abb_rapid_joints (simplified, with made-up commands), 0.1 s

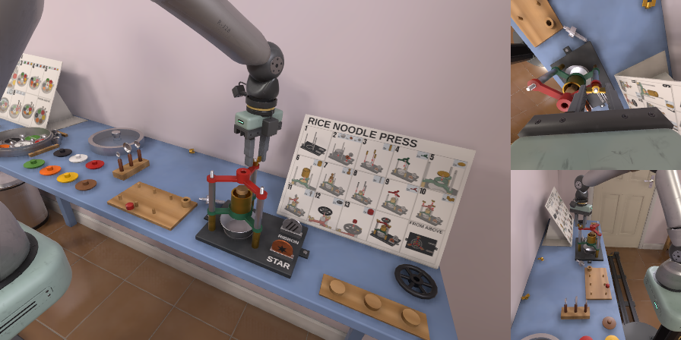R joints 48 29 17 93 -9 59 -96, 478 -315 191, 0 0 -100, 93 -38 0, 35. Torso joints 517. Base. Camera -41 -518 490, 80 31 -51, 41 -91 9
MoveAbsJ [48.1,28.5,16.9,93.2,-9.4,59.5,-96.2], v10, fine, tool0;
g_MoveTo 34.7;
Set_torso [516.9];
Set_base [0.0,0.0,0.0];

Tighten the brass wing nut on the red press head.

MoveAbsJ [47.4,28.3,15.9,93.4,-8.9,59.3,-92.1], v40, fine, tool0;
g_MoveTo 0.0;
